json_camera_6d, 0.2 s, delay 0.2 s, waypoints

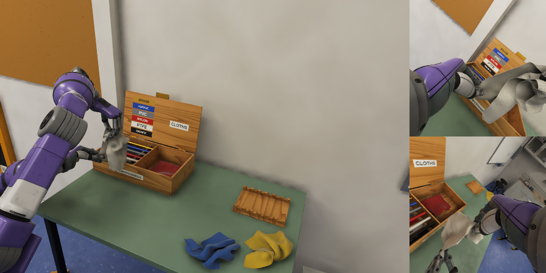R -344 -15 1064, -6 89 46, 99 11 -8, 0, tips 15 38 125, 21 53 126, 4 51 126, -12 47 122. L -419 77 1148, 84 15 52, 41 45 -79, 0, tips 16 -39 125, 21 -50 126, 4 -48 126, -13 -47 122. Base. Camera 787, 6 -89 -46
{"right": {"position": [-0.344, -0.015, 1.064], "rotation": [0.124, -0.446, 0.887, 0.990, 0.111, -0.083], "gripper": 0.000, "thumb": [0.015, 0.038, 0.125], "index": [0.021, 0.053, 0.126], "middle": [0.004, 0.051, 0.126], "ring": [-0.012, 0.047, 0.122]}, "left": {"position": [-0.419, 0.077, 1.148], "rotation": [0.351, -0.880, -0.320, 0.413, 0.452, -0.791], "gripper": 0.000, "thumb": [0.016, -0.039, 0.125], "index": [0.021, -0.050, 0.126], "middle": [0.004, -0.048, 0.126], "ring": [-0.013, -0.047, 0.122]}, "base": [0.000, 0.000, 0.000]}

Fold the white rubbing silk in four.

{"right": {"position": [-0.334, -0.013, 1.054], "rotation": [-0.140, -0.459, 0.877, 0.988, -0.011, 0.151], "gripper": 0.000, "thumb": [0.016, 0.053, 0.121], "index": [0.020, 0.044, 0.123], "middle": [0.005, 0.046, 0.124], "ring": [-0.012, 0.048, 0.122]}, "left": {"position": [-0.437, 0.063, 1.140], "rotation": [0.535, -0.796, -0.284, 0.248, 0.469, -0.847], "gripper": 0.000, "thumb": [0.016, -0.053, 0.120], "index": [0.021, -0.043, 0.123], "middle": [0.004, -0.043, 0.124], "ring": [-0.013, -0.047, 0.122]}, "base": [0.000, 0.000, 0.000]}
